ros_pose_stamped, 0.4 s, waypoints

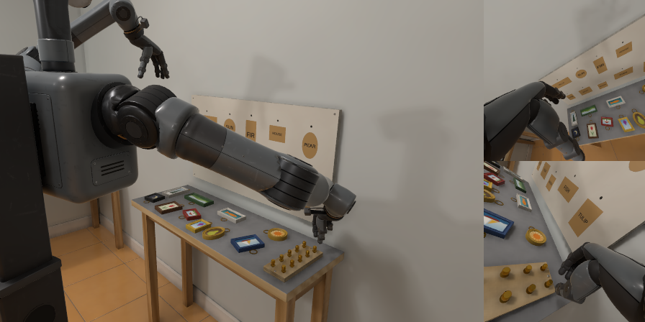R 598 -442 80, 10 5 -99, 88 46 11, 16, tips 17 31 123, 25 64 125, 6 64 125, -13 40 66. L 504 168 585, 0 0 -100, -100 0 0, 96, tips 17 13 122, 29 -106 123, 6 -107 125, -18 -107 121. Base. Camera -380 -667 596, 85 46 -26, 48 -88 2
right_pose: {position: {x: 0.5984, y: -0.4420, z: 0.0798}, orientation: {x: 0.519, y: 0.853, z: 0.049, w: 0.031}}
right_gripper: {position: 0.0164}
right_thumb: {thumb_x: 0.0172, thumb_y: 0.0307, thumb_z: 0.1234}
right_index: {index_x: 0.0250, index_y: 0.0636, index_z: 0.1245}
right_middle: {middle_x: 0.0056, middle_y: 0.0635, middle_z: 0.1247}
right_ring: {ring_x: -0.0131, ring_y: 0.0398, ring_z: 0.0664}
left_pose: {position: {x: 0.5035, y: 0.1683, z: 0.5847}, orientation: {x: 0.707, y: -0.707, z: 0.000, w: 0.000}}
left_gripper: {position: 0.0960}
left_thumb: {thumb_x: 0.0169, thumb_y: 0.0127, thumb_z: 0.1220}
left_index: {index_x: 0.0291, index_y: -0.1060, index_z: 0.1235}
left_middle: {middle_x: 0.0056, middle_y: -0.1069, middle_z: 0.1246}
left_ring: {ring_x: -0.0180, ring_y: -0.1070, ring_z: 0.1210}
base: {forward: 0.0000, left: 0.0000, turn_left: 0.000}

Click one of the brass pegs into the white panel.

right_pose: {position: {x: 0.5977, y: -0.4410, z: 0.0782}, orientation: {x: 0.519, y: 0.853, z: 0.048, w: 0.031}}
right_gripper: {position: 0.0169}
right_thumb: {thumb_x: 0.0173, thumb_y: 0.0304, thumb_z: 0.1234}
right_index: {index_x: 0.0249, index_y: 0.0636, index_z: 0.1245}
right_middle: {middle_x: 0.0056, middle_y: 0.0637, middle_z: 0.1253}
right_ring: {ring_x: -0.0132, ring_y: 0.0398, ring_z: 0.0665}
left_pose: {position: {x: 0.5034, y: 0.1685, z: 0.5847}, orientation: {x: 0.707, y: -0.707, z: 0.000, w: 0.000}}
